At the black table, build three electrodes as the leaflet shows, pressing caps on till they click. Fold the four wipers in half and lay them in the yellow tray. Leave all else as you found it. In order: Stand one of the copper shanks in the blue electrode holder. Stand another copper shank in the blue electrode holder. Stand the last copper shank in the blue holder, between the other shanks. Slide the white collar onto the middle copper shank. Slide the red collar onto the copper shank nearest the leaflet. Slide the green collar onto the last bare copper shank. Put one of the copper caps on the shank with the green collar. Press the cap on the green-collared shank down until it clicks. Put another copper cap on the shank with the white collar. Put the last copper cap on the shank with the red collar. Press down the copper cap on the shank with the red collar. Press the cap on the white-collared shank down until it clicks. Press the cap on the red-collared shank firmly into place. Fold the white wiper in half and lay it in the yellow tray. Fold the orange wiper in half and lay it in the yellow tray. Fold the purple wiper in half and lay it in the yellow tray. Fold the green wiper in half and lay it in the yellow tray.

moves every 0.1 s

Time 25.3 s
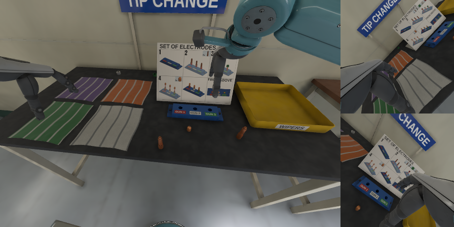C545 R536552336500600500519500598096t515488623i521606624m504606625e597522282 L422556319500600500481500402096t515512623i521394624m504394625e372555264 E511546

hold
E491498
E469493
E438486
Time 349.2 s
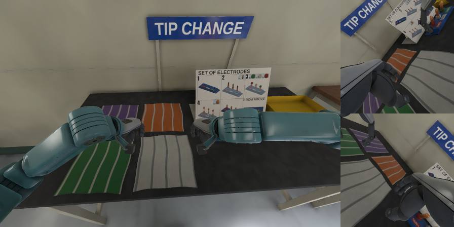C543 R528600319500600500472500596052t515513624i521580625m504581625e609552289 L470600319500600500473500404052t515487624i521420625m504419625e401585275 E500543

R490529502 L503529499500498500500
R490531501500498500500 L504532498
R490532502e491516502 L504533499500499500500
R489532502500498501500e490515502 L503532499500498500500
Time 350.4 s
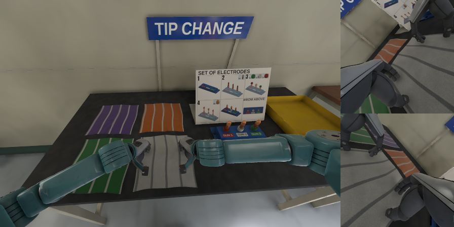C543 R519628320500600500467500594052t515513624i521580625m504581625e600568290 L473628318500600500477500403052t515487624i521420625m504419625e403596264 E500543

L500500500
hold
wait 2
R500502500 L500502500
R500504500 L500505500
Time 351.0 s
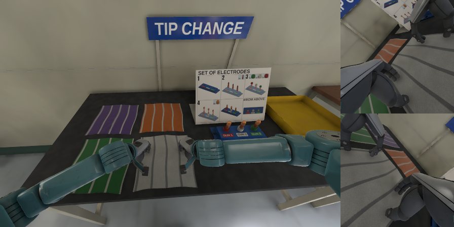C543 R519629320500600500467500594052t515513624i521580625m504581625e600568290 L473629318500600500477500403052t515487624i521420625m504419625e402596263 E500543

R500506500 L500506500
R500506500 L500506500
R500505500 L500505500
R500504500 L500504500
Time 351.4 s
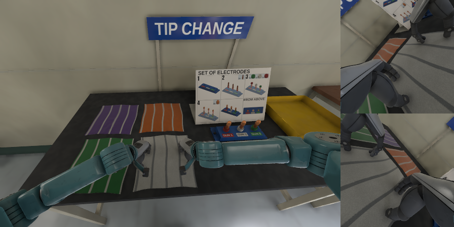C543 R519631321500600500467500594052t515513624i521580625m504580625e599569290 L473631318500600500477500403052t515487624i521420625m504420625e402596263 E500543

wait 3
Rm500500501
hold
Rt501501501 Lt500499501m500500501
hold
hold
Rt500505500i500495500m500495500 Lt500495500i500505500m500505500
hold
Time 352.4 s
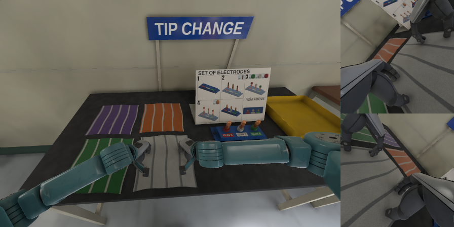C543 R519630321500600500467500594052t515513625i521580625m504580625e599569290 L473630318500600500477500403052t515487625i521420625m504420626e403596263 E500543

Ri500495500 Li500505500
Rt500505500i500495500m500499500 Li500505500m500501499
Rt501500500i500495500 Lt500495499i500505500
Ri500495500 Li500505500
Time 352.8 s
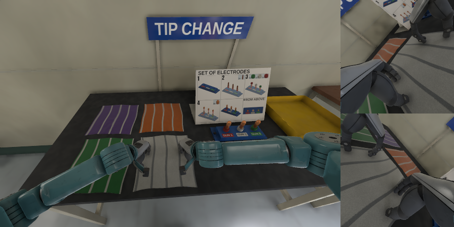C543 R519630321500600500467500594047t514514625i521573625m504579626e599569290 L473630318500600500477500403046t515486625i521427625m504422625e403596263 E500543

Ri500495500 Lt500495499i500505500
Ri500495500 Lt500495500i500505500
R501503499i500495500 L499503499i500505500m500499501
Ri500495500 Lt500496501i500506500
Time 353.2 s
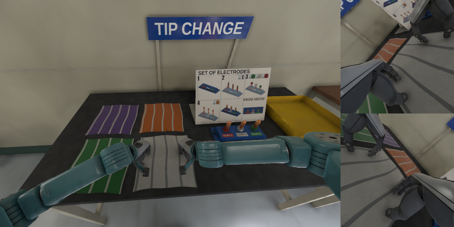C543 R519630321500600500467500594044t515514625i521567625m504579625e599569290 L473630319500600501477501403040t515480624i521429626m504422625e402596263 E500543

Ri500495500 Lt500496500i500502499
Ri500495500 Lt500495500
Ri500495500 Lt500494500
Ri500494500
Rt500502500i500497500m500499500 Lt500494500i500499501
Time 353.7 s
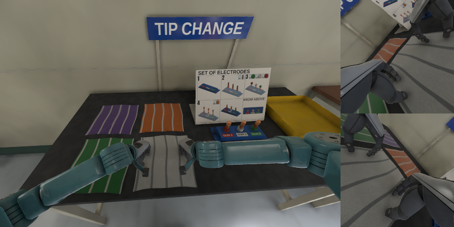C543 R519630321500600501467499594042t515513625i521563626m504578626e599569290 L473630318500600500477500403038t515478625i521431625m504420626e402596263 E500543

Rt501513498i499491497m500495499 Lt500494498i500501500m500502499
Rt501523496i499485494m500492498 Lt501483496i500508499m500506499
Rt502529493i499480492m500489497 Lt502474492i499515496m500510498
Ri499485494m500491498 Lt502475492i499516495m500510498
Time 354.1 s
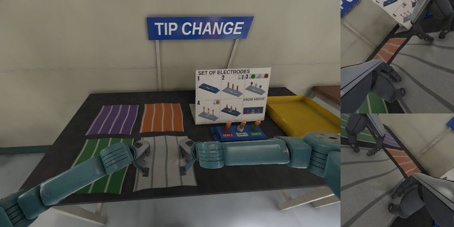C543 R519631320500600500467500594013t516532622i521549621m504571624e599569289 L473631318500600500477500403018t516464622i521436624m504424625e402596263 E500543

Rt501515495i499491497m500492499 Li499513496m500509498
Rt501514495i499491497 Lm500507499
Rt502515495i499489497m500496500 Lt499514506i501495503m500500502
Rt502516495i499488496m500496500 Lt499512506i501496503m500501502
